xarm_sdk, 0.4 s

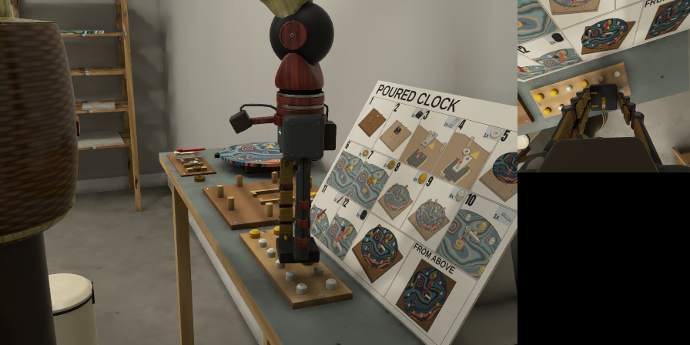R 483 -370 74, -1 0 -100, -26 -97 0, 55. Base. Camera 200 -1029 369, 31 91 -27, 95 -32 -1
arm.set_servo_cartesian([482.8, -370.3, 74.4, 179.8, 0.3, -15.1])
arm.set_gripper_position(353)
base.move(0.0, 0.0, 0.0)

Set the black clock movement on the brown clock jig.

arm.set_servo_cartesian([504.2, -290.1, 78.4, 179.9, 0.3, -32.1])
arm.set_gripper_position(294)
base.move(0.0, 0.1, 0.0)
